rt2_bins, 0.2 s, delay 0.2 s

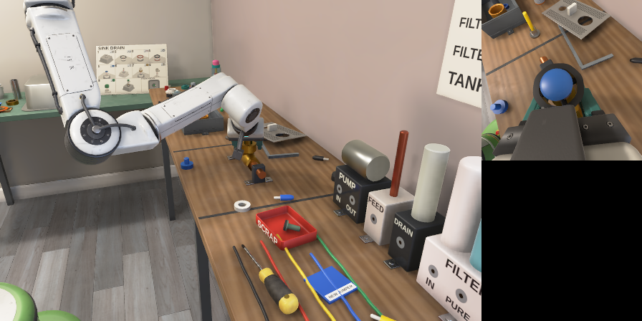R 782 0 79, 30 64 -71, 91 -42 1, 57. Camera 408 -967 497, 31 86 -41, 94 -35 -1

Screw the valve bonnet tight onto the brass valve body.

0 128 128 128 128 129 182 100
